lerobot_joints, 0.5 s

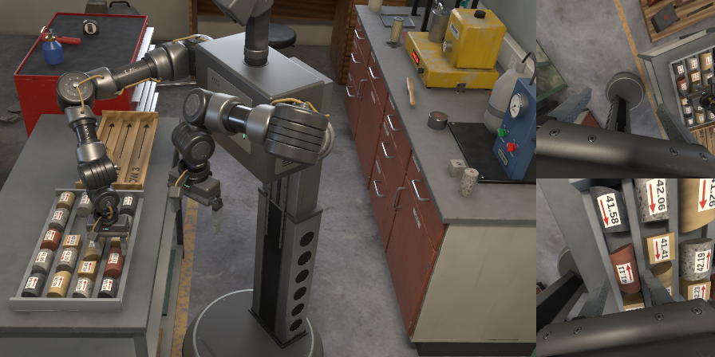R joints 88 6 -124 93 -56 -3 -60, 479 -87 909, -1 0 -100, 83 -56 0, 59. L joints 134 39 -111 135 -71 29 -155, 385 247 1241, 0 0 -100, 34 -94 0, 110. Torso joints 874. Base. Camera 880 1124 2128, -50 -62 -61, -80 59 5
{"right_j1.pos": 87.8, "right_j2.pos": 6.4, "right_j3.pos": -124.1, "right_j4.pos": 92.6, "right_j5.pos": -55.9, "right_j6.pos": -3.3, "right_j7.pos": -60.2, "right_grip.pos": 54, "left_j1.pos": 133.7, "left_j2.pos": 38.8, "left_j3.pos": -111.0, "left_j4.pos": 135.2, "left_j5.pos": -71.3, "left_j6.pos": 28.9, "left_j7.pos": -154.9, "left_grip.pos": 100, "t1.pos": 874.2, "forward.pos": 0.0, "left.pos": 0.0, "turn_left.pos": 0.0}

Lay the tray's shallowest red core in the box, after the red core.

{"right_j1.pos": 82.8, "right_j2.pos": 5.3, "right_j3.pos": -126.0, "right_j4.pos": 87.4, "right_j5.pos": -53.1, "right_j6.pos": -5.8, "right_j7.pos": -62.8, "right_grip.pos": 54, "left_j1.pos": 133.7, "left_j2.pos": 38.8, "left_j3.pos": -111.0, "left_j4.pos": 135.2, "left_j5.pos": -71.3, "left_j6.pos": 28.9, "left_j7.pos": -155.0, "left_grip.pos": 100, "t1.pos": 874.3, "forward.pos": 0.0, "left.pos": 0.0, "turn_left.pos": 0.0}
